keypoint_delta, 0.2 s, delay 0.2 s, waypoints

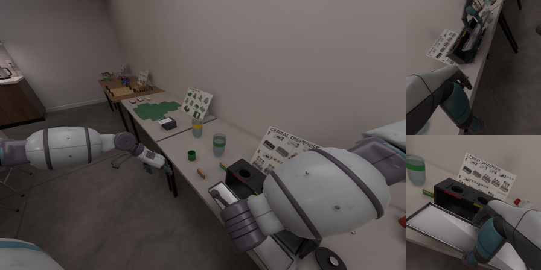R 156 556 259, -9 98 15, 84 -1 55, 84, tips 22 5 153, 30 109 154, 6 110 154. L -229 573 491, 1 97 23, -100 -1 9, 59, tips 21 -3 153, 21 -112 154, 9 -54 93. Base. Camera 684, 0 56 83, 100 0 0

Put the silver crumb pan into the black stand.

R520556516513501506484500496t501529498i500482499m500490499 L500501500496502498505501497t500500500i500500500m500500500 B500500500
